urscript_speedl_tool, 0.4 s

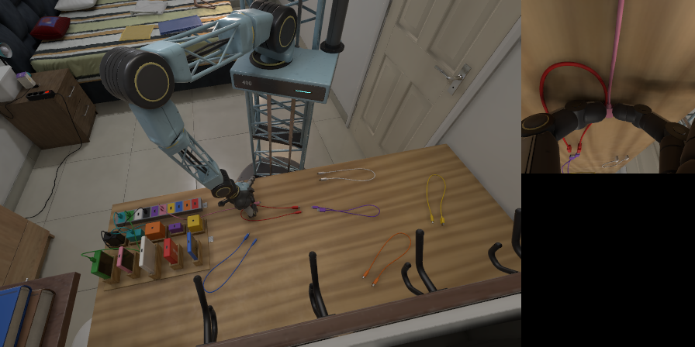R -73 1010 553, 40 90 17, -22 -9 97, 7, tips 0 -14 158, 30 125 157, 0 16 161, -30 125 157. Camera 1016, -3 81 58, 100 4 0

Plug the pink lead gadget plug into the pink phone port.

speedl(in_tool([-0.008, 0.002, -0.014, 0.00, 0.00, 0.00]), a=5)
rq_move(255)
set_thumb([0.000, 0.003, -0.002])
set_index([0.000, -0.015, 0.014])
set_middle([0.000, -0.005, -0.002])
set_ring([0.000, -0.006, 0.004])
